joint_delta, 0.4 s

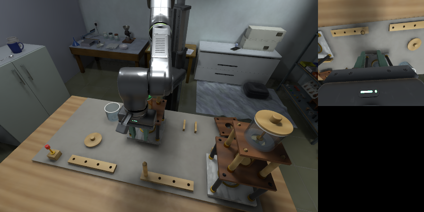R joints -34 50 58 0 72 11, 613 294 224, 0 -1 -100, 38 -92 0, 34. Torso joints 473. Base. Camera 837 521 655, -62 -41 -67, -57 82 2

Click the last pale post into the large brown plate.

R486599393501504513500 B500500500
